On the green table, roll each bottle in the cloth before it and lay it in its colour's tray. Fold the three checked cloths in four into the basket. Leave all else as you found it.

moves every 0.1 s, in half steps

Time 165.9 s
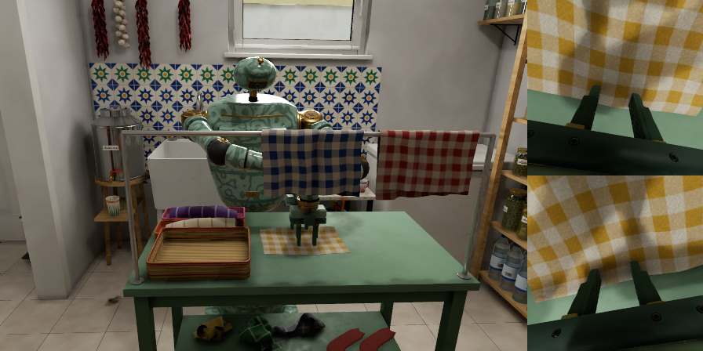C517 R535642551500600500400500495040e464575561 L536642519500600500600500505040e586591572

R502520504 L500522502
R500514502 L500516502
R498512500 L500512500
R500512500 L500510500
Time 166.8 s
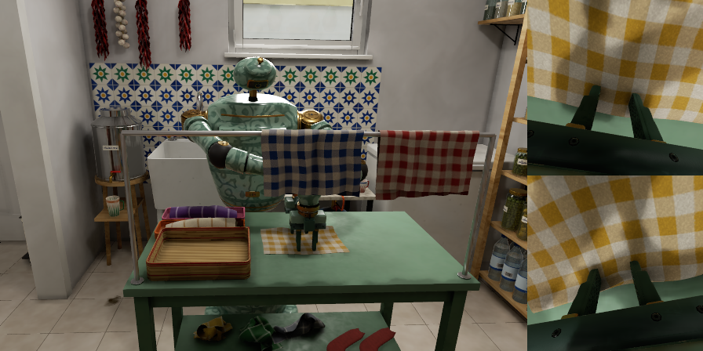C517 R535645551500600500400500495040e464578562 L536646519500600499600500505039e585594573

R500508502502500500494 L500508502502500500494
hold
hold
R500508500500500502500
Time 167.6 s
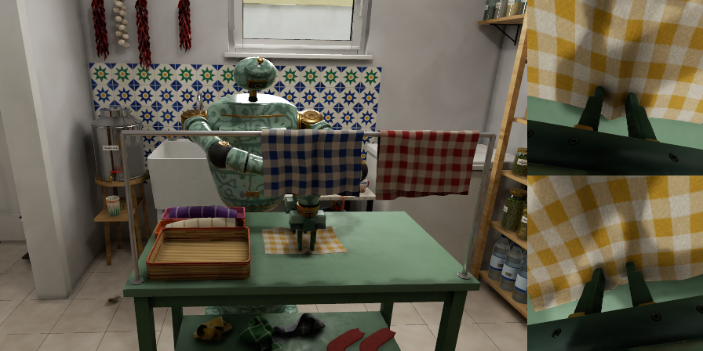C517 R535645551500600500400500495025e465578562 L536646519500600499600500505025e585594573

hold
hold
R500508500502500500494 L502506502500500498494
hold
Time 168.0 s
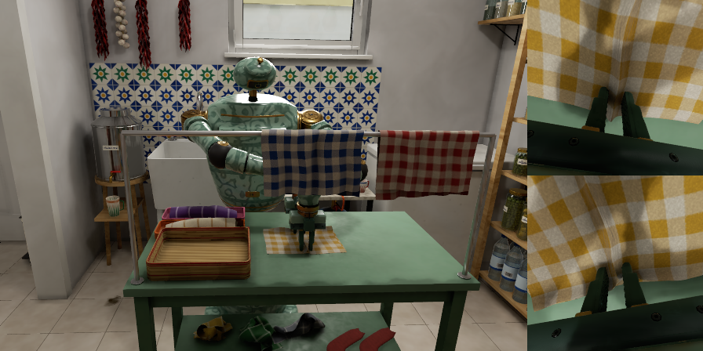C517 R535645551500600500400500495019e464578562 L536646519500600499600500505019e585594573

hold
R500508502500500500494 L502506500502500500495
hold
hold
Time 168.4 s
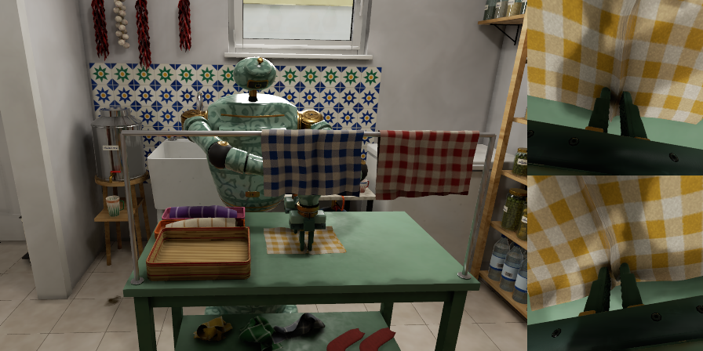C517 R535645551500600500400500495014e464578562 L536646519500600500600500505014e585594573

R502508500500500500495 L502506500500500498495
hold
hold
R500508502502500500497 L502506502502500500497
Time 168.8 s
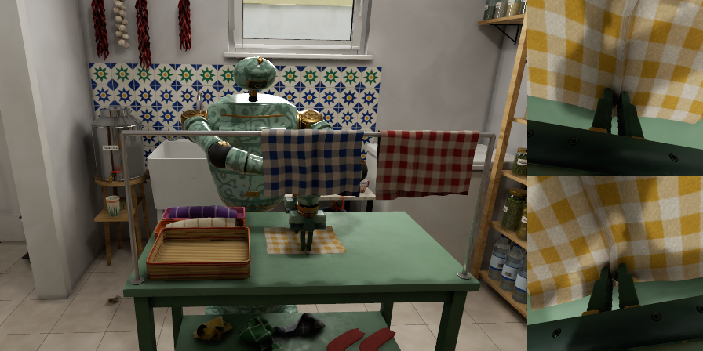C517 R535645551500600500400500494004e464578562 L536646519500600499600500505003e585594573

hold
R500506500500500500503 L504506500500500500504
R500506500500500500497 L504506500500500498497
hold
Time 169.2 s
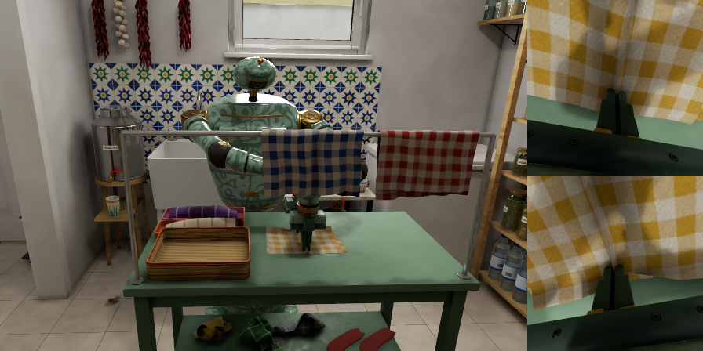C517 R535645551500600500400500494002e464578562 L536646519500600499600500505002e585594573

hold
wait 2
R500506502500502500504 L502506502500500500504
hold
hold
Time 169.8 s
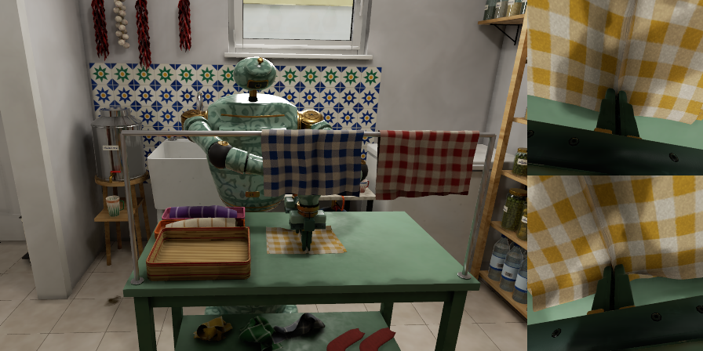C517 R535645551500600499400500495002e464578562 L536646519500600499600500505002e585594573

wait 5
R500500500 L502498500
R500492500 L502492500
R500484500 L502484502
R500478502 L500476502
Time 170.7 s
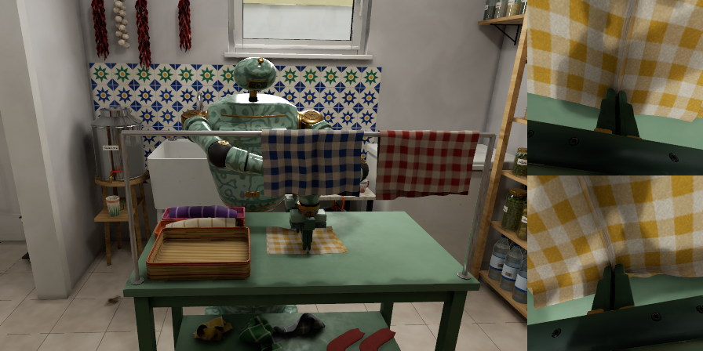C517 R535644551500600500400500495002e464577561 L536644519500600500600500505002e586593573

R500476502 L498472500
R500474500 L500474500
R500476500 L500476500
R500478502 L498478502
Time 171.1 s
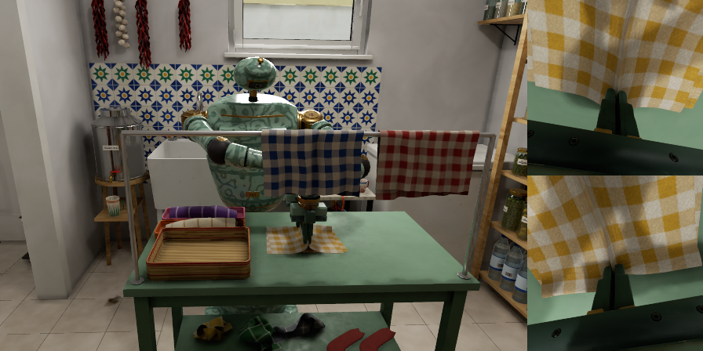C517 R535639551500600500400500495002e464574561 L536639519500600500600500505002e586589572

R500482502 L500482502
R500486500 L500486500
L500492500
hold
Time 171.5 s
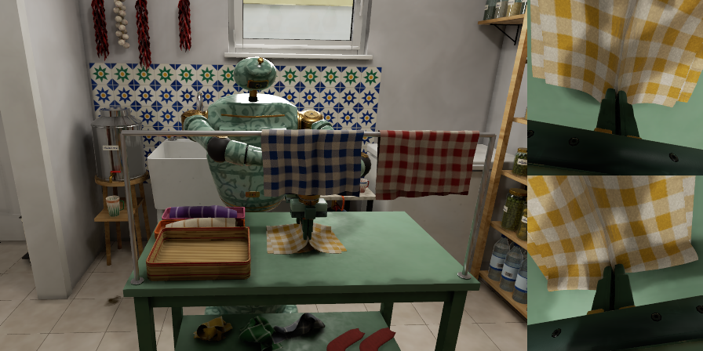C517 R535636551500600500400500495002e463572560 L536636519500600500600500505002e587588571

hold
hold
R500512502 L500514504
R500526504 L502528506
R500530504 L504532506
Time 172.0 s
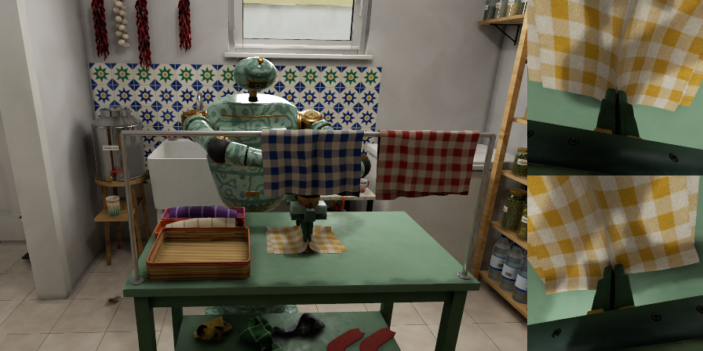C517 R535639551500600500400500495002e464574561 L536639519500600500600500505002e587590572

R500526502500500500523 L504528504500500500523
R500518502 L502516504
R500508502500500500528 L500506502500500500537
hold
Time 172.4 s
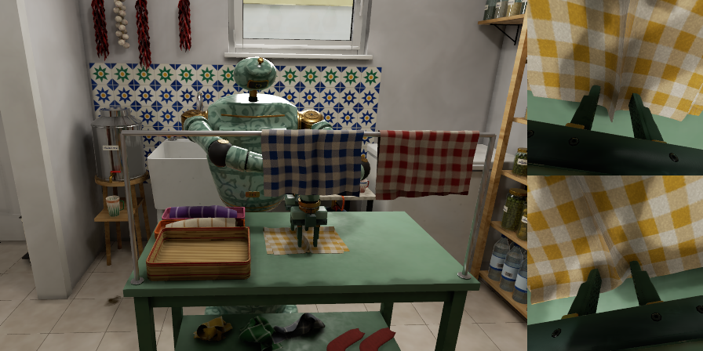C517 R535643552500600500400500495051e464576561 L537643520500600500600500505051e587592573

L498502502
R498500500
R498500500500500500525 L500500500500500500525
R500502502 L500500500
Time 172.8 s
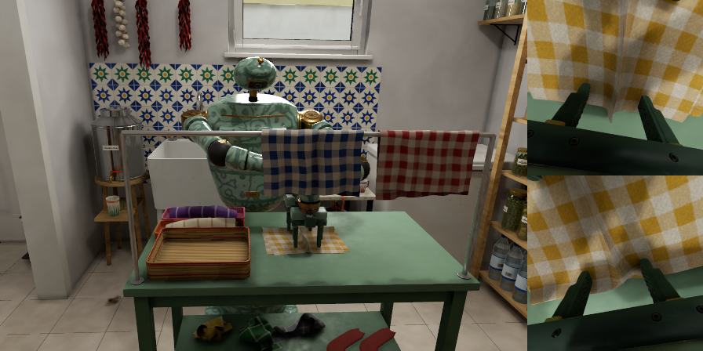C517 R535643552500600500400500495076e464576561 L537643520500600500600500505076e587592573

R500504502 L500502502
R500508502 L500508502
R500512500 L500512500
R500514500 L500512500
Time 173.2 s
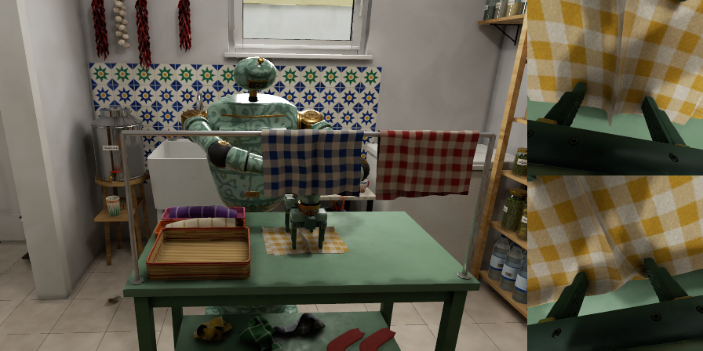C517 R535645552500600500400500495076e464578562 L537645520500600500600500505076e586593573

R500512502 L500512502
R500508502 L500508502
hold
hold
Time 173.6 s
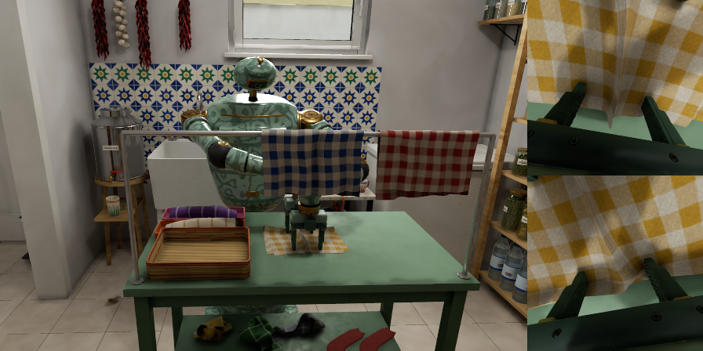C517 R535645552501600500400501495075e464578562 L537646520500600499600500505076e586594574

hold
hold
R498508502500498502510 L500506502502500498512
hold
R500506500
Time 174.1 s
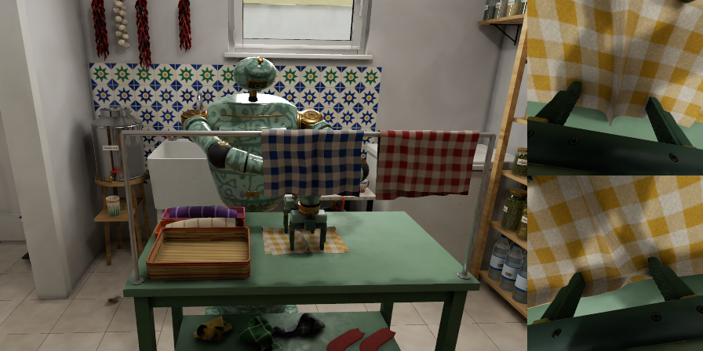C517 R535645552501600500400501495085e464578562 L537646520500600500600500505087e586594573

hold
R500506502502500502510 L500506500500500500511
hold
R500506500500500500510 L502504502500500498512
